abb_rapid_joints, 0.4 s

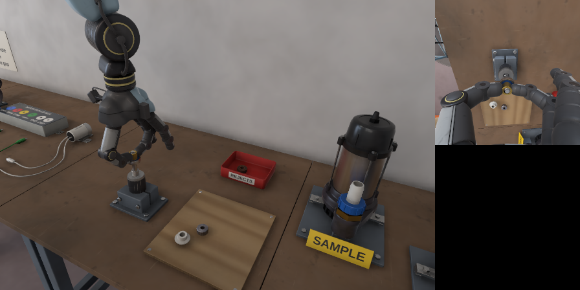R joints 4 20 -11 137 12 21 -25, 493 -105 902, 5 0 -100, 100 -2 5, 12, tips 0 -20 156, 30 95 176, 0 16 158, -30 95 176. Torso joints 488. Camera 83 -557 1274, 76 42 -50, 50 -87 3
MoveAbsJ [4.1,20.1,-11.1,136.6,12.4,21.5,-24.7], vmax, fine, tool0;
g_MoveTo 12.1;
Set_thumb [0.0,-19.9,155.6];
Set_index [30.3,95.2,176.2];
Set_middle [0.0,15.6,157.9];
Set_ring [-30.3,94.9,176.4];
Set_torso [487.6];

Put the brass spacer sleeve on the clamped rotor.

MoveAbsJ [9.0,21.9,-5.9,136.4,10.5,20.1,-41.2], vmax, fine, tool0;
g_MoveTo 0.5;
Set_thumb [0.0,-8.1,151.6];
Set_index [30.3,94.8,176.5];
Set_middle [0.0,-4.3,147.5];
Set_ring [-30.3,94.4,176.7];
